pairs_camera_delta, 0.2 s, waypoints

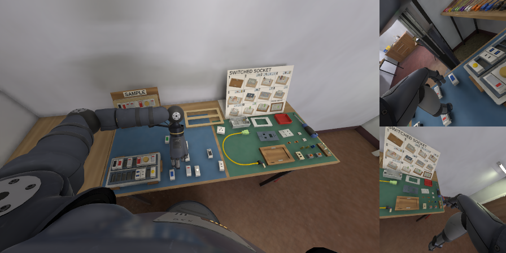R 528 86 317, 0 60 80, 46 -71 53, 96, tips 15 -12 123, 21 106 124, 4 106 125, -13 107 122, -28 104 102. L -64 153 604, 0 60 80, -9 -80 60, 53, tips 15 -13 125, 24 -81 126, 6 -81 126, -10 -40 65, -21 -38 58. Base. Camera 656, 0 -60 -80

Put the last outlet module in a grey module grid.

R: position x=+0 y=+0 z=+0 rotation rx=+0.0 ry=+0.0 rz=+0.0 | L: position x=+62 y=+3 z=-2 rotation rx=+0.0 ry=+0.9 rz=+1.2 grip=-1 thumb thumb_x=+0 thumb_y=-1 thumb_z=+0 index index_x=+0 index_y=+0 index_z=+0 middle middle_x=+0 middle_y=+0 middle_z=+0 ring ring_x=+0 ring_y=+0 ring_z=+1 little little_x=+0 little_y=+0 little_z=+1 | base forward=+0 left=+0 turn_left=+0.0
